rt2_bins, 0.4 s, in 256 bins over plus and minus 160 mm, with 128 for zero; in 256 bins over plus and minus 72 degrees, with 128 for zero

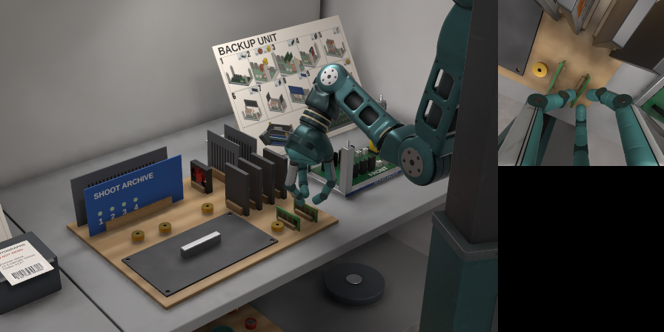R 346 191 58, 0 0 -100, 50 -87 0, 20, tips 0 -18 152, 16 9 152, -16 9 152. Base. Camera -926 557 816, 87 -17 -46, -19 -98 -1

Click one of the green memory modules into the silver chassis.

0 128 128 111 128 128 128 255 128 138 123 116 121 122 141 121 122 128 128 128
